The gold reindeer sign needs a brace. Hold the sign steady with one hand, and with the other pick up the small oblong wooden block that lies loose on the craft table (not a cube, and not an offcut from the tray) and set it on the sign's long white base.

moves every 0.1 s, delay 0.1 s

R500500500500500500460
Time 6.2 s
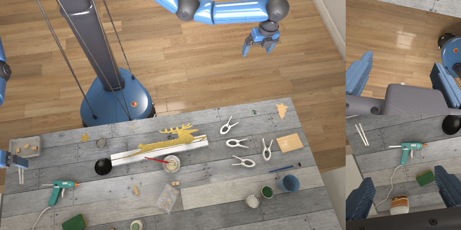C567 R357717290500600500599500515094e345680366 L589715410500600500401500485094e514675433

R503500499499496500460 L499499495499500499500
R508500496497490500460 L499497488497499497500
R514501492496483501500 L497495479495499495500
R519501488494477502460 L495493470494499493500
R525501486492471502460 L493491464492498493500
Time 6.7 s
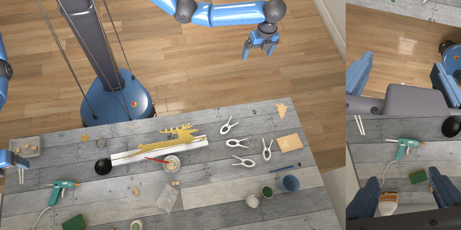C567 R360718288500600496595501530077e347680366 L588714404504600496401504484094e513677431

R529501485491467503473 L490489460490498492500
R530500485491466504500 L487488459490499492500
R531499486491466505500 L484486460489499493500
R532498488490465506500 L482485461488499493500
R532497489490465506500 L480485463488499494500
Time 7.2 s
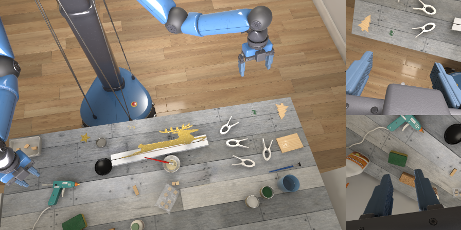C567 R376718280500598480560516578036e355678366 L582708382519596478403515479094e504685426

R533497490490466507500 L478483465488499495500
R534497490490466508500 L476482466488500496500
R534497491490466509500 L474482468488500496500
R534495492489467510500 L473481470488500497500
R535494494488467510500 L471480471487501497500
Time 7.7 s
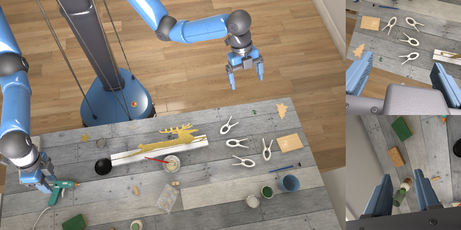C567 R397717273505592462489538592036e363677368 L567698361529585456406519473094e495692422

R536494496488467511500 L469480473487502498500
R536494497488468512500 L467479477488502499500
R537493497488469513500 L466478478488502499500
R538492499487469513500 L465479480488502500500
R538492500487469514500 L464479482487502500500
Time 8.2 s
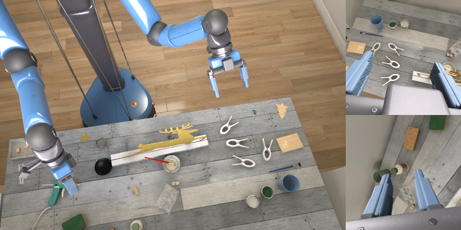C567 R415714271512585449436546561036e371675371 L551687348531572438405516472094e486698421

R538492502486470514500 L463479485487502500500
R538491504486470514500 L462478487488503501500
R538491505485471515500 L462478489489504501500
R538490506484471516500 L461479491489504502500
R537491508485473515500 L463480494489504502500
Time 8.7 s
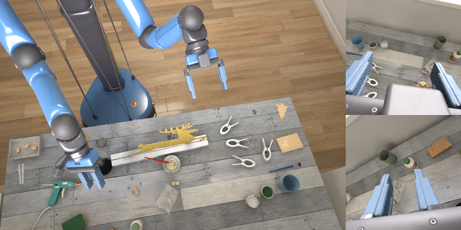C567 R437709272523574437405531502036e378673374 L530675340527556422404508473094e477703421

R534490508485476514500 L466481496490504502500
R527492507487481511500 L472485497492503502500
R520494506491486508500 L479488499494502502500
R512497503495491505500 L487493500497502501500
hold
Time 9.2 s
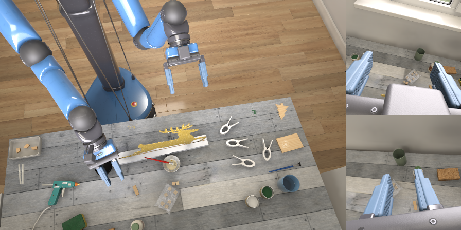C567 R454704276534565432410501457036e384672378 L513666338520543412402500478094e471706423

hold
R500499500 L500500500
hold
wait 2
R499499501 L500499501
hold
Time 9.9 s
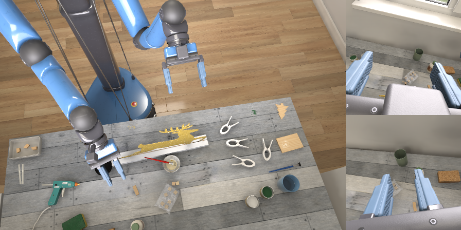C567 R455704276534565432411500455036e384672378 L512665338519543412402500479094e470707423

hold
hold
R500501501 L500500500
R500503501e500505501 L500503500e500504500
R500507500e500508500 L499507500e500508500
R500510500e500511500 L499510500e500511500
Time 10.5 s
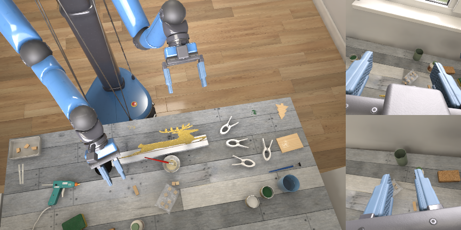C567 R455705276534564432411500455036e384673378 L512666338519543412402500479094e471707423

R500513500e500514500 L500513500e500514501
R500517500e500518500 L500517500e500518501
R500520500e500521500 L500520500e500521501
R500522500e500522500 L500522501e499522502
R500525500e500522501 L500525501e497523504
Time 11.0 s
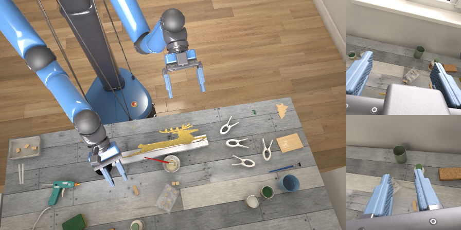C567 R455714276534564432411500455036e384682378 L512675338519543412402500479094e470716423

R500524500e500521501 L500523500e498522503
R499522500e500521501 L500521500e499521501
R500520500e500521501 L500520500e500521501
R500519501e500521501 L500520500e500521500
R500519501e500521501 L500519500e500520500
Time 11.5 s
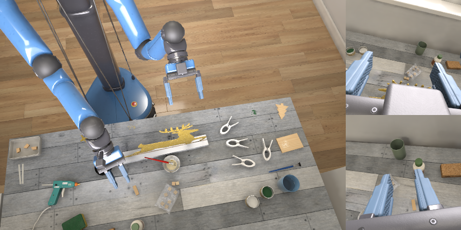C567 R455726276534564432411500455036e384693378 L512687338519543412402500479094e470728424

R500520500e500520500 L500520500e499520501
R500519500e500520500 L499519501e500520501
R500519500e500521500 L499520501e500521501
R500520500e500522500 L500519500e500521500
R500521500e500522500 L500520500e500521500
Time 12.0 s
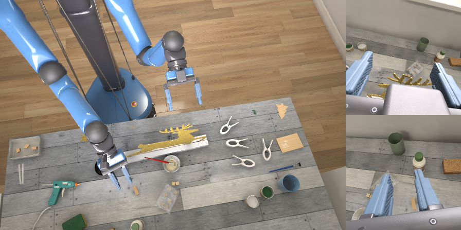C567 R455738276534564432411500455036e384705378 L512699338519543412402500479094e469740424

R500521500e500522501 L500521500e499521501
R500520500e500521501 L500520500e499521501
R499519500e500521500 L500519500e500520500
R499520500e500521501 L500520501e499521501
R500520501e500521501 L500520501e499520501
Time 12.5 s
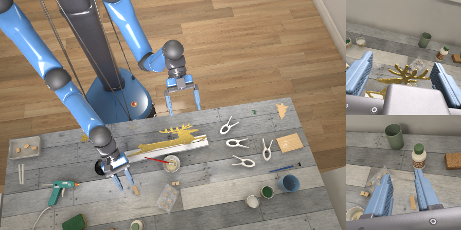C567 R455750276534564432411500455036e384716378 L512711338519543412402500479094e470751424

R500519501e500520501 L500519500e500520500
R500518500e500520500 L500518500e500520500
R500520500e500520500 L500520500e500520500
R500520500e500520500 L499519500e500520500
R500520500e500520500 L499519500e499520501
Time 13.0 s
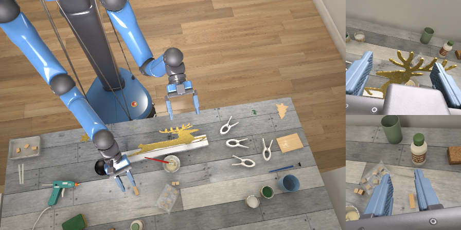C567 R455760276534564432411500455036e384728378 L512721338519543412402500479094e470762424

R500518500e500520500 L500518500e500520500
R500519500e500521500 L500519501e500520500
R500519500e500521500 L500520501e500521500
R500520500e500522501 L500521500e499521501
R500521500e500522501 L500521500e499521501
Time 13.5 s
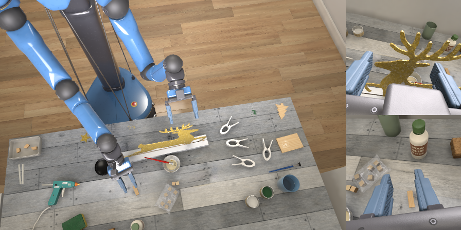C567 R455772276534564432411500455036e384739378 L512733338519543412402500479094e470774424

R500521500e500521501 L500520500e500521501
R500520501e500521501 L500520500e499521501
R500519501e500521501 L500519500e500520500
R500519500e500521500 L500519500e500520500
R500520500e500521500 L500519500e500521500
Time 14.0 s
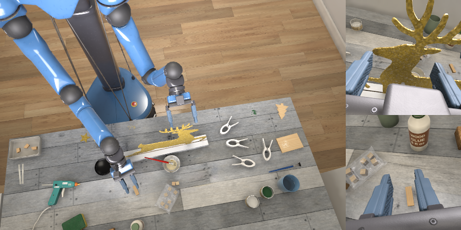C567 R455784276534564432411500455036e384750378 L512745338519543412402500479094e470785424

R500518500e500521500 L500518500e501520500
R500515500e500520500 L500515500e502519498
R500511500e500517500 L499512501e502515498
R499508500e500511500 L499508501e501510499
R499504500499500500500e500505500 L500504500e500505501
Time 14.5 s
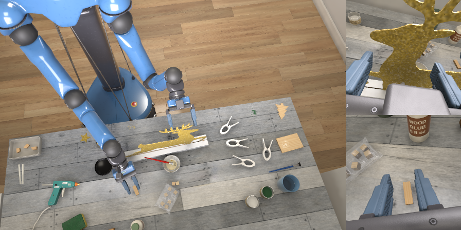C567 R455793276534565432411500455036e384761378 L512753338519543412402500479094e471795423

Re500502501 Le499502501
hold
hold
R501506500 L502506493
R501513501 L504511485499500500500
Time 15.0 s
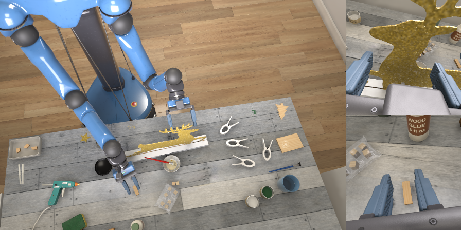C567 R455794276534564431411500455036e384763378 L512755338519543412402500479094e471796423

R501521501 L504512481
R501527500501500500500 L504510481
R500522500 L503507485
R499514500 L502505491
R500508500 L501502496
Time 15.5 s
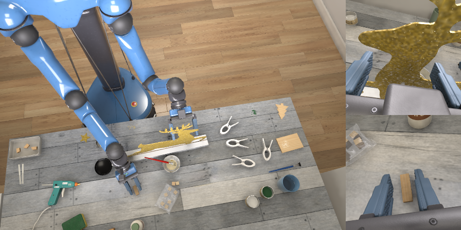C567 R455804276534565432411500455036e384762378 L514760330519542411402500479094e469796421

R500504500
hold
hold
L499500500500500500464
hold
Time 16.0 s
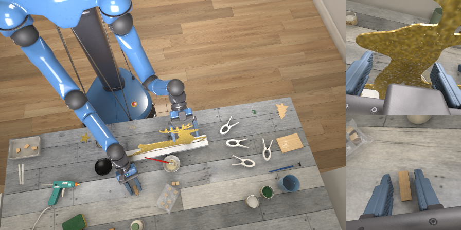C567 R455807276534565432411500455036e385761378 L514761328519542411402500479094e469796421

hold
hold
hold
hold
hold
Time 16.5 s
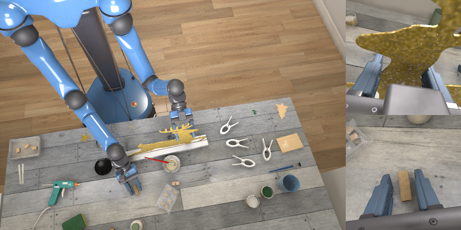C567 R455807276534565432411500455036e385761378 L514761328519541411402500479063e469796421

hold
hold
hold
R500500500500500500464
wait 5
R500496501
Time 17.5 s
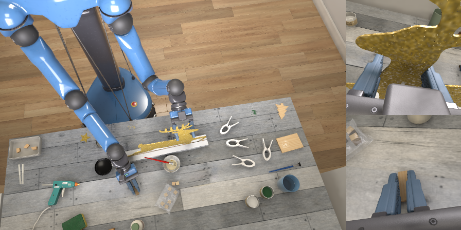C567 R455807276534565432411500455015e385761378 L514761328519541411402500479062e469796421

R500490501
R500484500
R500479500
R500482500
R500492500
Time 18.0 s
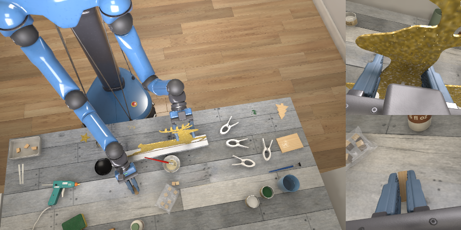C567 R455801276534565432411500455015e384762378 L514761328519541411402500479062e469796421

hold
hold
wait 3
R500500499
hold
R500500500
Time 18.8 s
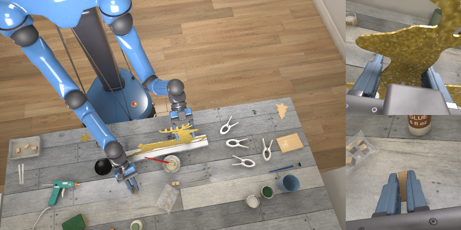C567 R455799276534565432411500455015e384762378 L514761328519541411402500479062e469796421

hold
R499499502
R493497508500502500500
R486496516501504500500
R478496527501506499500
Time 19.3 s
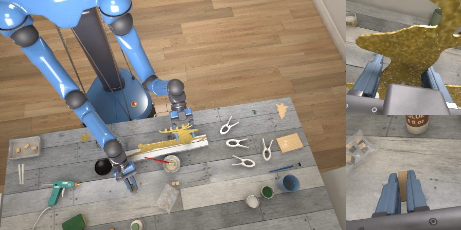C567 R453798279533565431410501457015e383765379 L514761328519541411402500479062e469796421

R472497536500507499500
R470499540500507500500
R471500541500508501500
R472503541500509501500
R473504540500509501500
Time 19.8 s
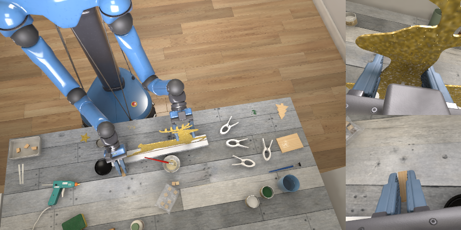C567 R438797299524565428405501470015e374786395 L514761328519541411402500479062e469796421

R478504532499508501500
R484505523499506501500
R491506514
R496506508500501501500
R498505504
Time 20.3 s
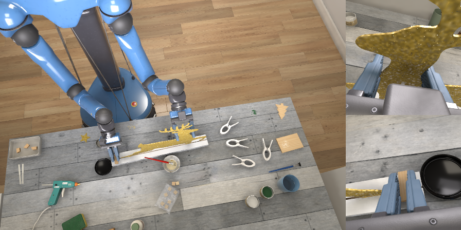C567 R429800313516564425402500479015e367795407 L514761328519541411402500479062e469796421

R499503501
R500502500
hold
hold
R500500500500500500510
R500500500500500500509
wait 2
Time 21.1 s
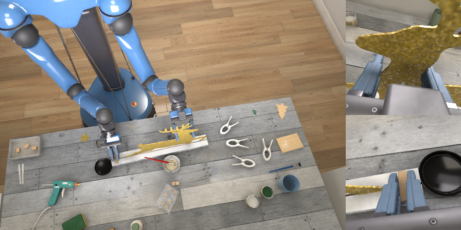C567 R429801314515564425402499480015e367796408 L514761328519541411402500479062e469796421

hold
hold
hold
R500497503
R499494506 L500502500501500501532
R497491508500500499500
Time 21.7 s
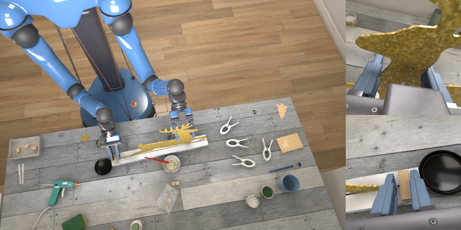C567 R429800315515564425402499480024e367796408 L514761328519541411402500479062e469796421

R495488510
R491479514500499499500
R487471517501499499540
R487473514501500499540
R489480510500500499540
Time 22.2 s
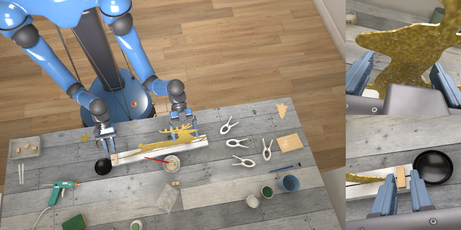C567 R425791321517564425402501479024e365797410 L514761328519542411402500479092e469796421

R492485507500500499540
R494489505501500500540 L500499501
R497494502500500500532 L499497505
L497495511
L495493521
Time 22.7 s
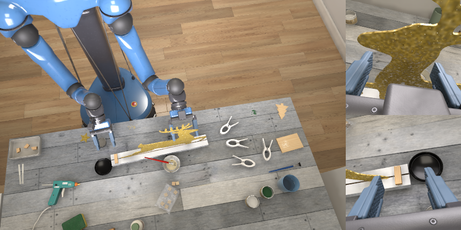C567 R421783325518564426402503478072e365797410 L514760329519542411402500479094e469796421

L493492529
L492496533
L492502532
L493504526
L495505518
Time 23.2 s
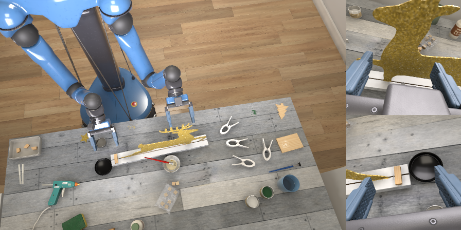C567 R421783325518564425402503479094e365797410 L510759345519542411402500479094e467800428

L497504509
hold
L500500500
hold
hold
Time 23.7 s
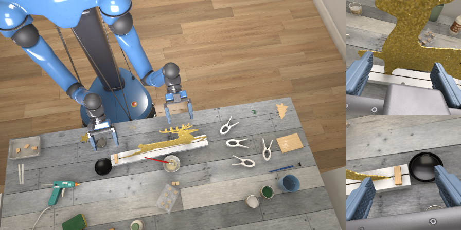C567 R421784325518564425402503479094e365797410 L509760349519542411402500479094e465801432

hold
hold
hold
hold
hold
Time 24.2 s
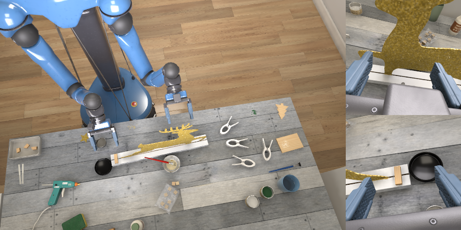C567 R421783325518564425402503479094e365797410 L509760349519542411402500479094e465801432

hold
hold
hold
hold
hold
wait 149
done
